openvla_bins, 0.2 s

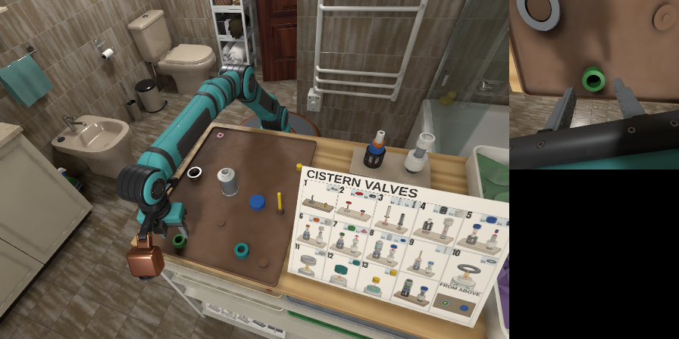R -227 182 781, 11 66 74, 99 -5 -11, 54. Base. Camera 737, -11 -66 -74

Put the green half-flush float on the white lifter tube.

129 136 137 128 128 128 126 128 128 128
